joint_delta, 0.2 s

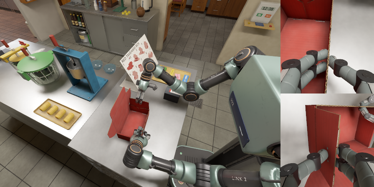R joints 30 2 97 31 -113 -72, 566 -141 132, 16 45 -88, 0 89 46, 0, tips 0 -7 144, 12 8 147, -12 7 147. L joints 20 -6 87 45 -103 11, 512 22 58, -3 -76 -65, -100 5 -1, 0, tips 0 8 145, 12 -5 146, -12 -6 146. Torso joints 737. Base. Camera 451 344 796, 14 -63 -76, -98 -20 -1

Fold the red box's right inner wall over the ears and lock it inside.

R503476496473496497500t500513494i500487494m500489495 L500499500499500500500t500478488i500518490m500515492 B500500500
